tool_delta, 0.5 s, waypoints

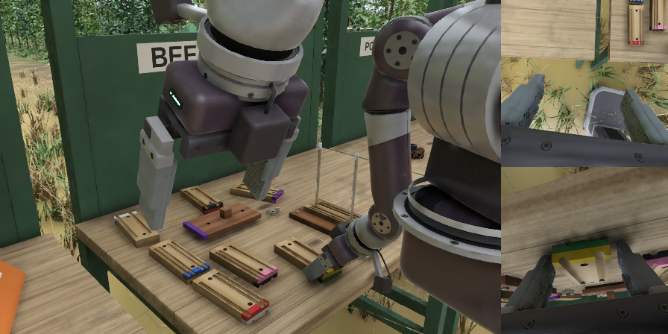R 156 495 757, -38 77 51, -79 1 -61, 77. L -36 150 343, -25 90 35, 82 0 57, 94. Base. Camera 514, 0 34 94, 100 0 0

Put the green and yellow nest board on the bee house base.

R500500500500500501470 L500500500500500500500
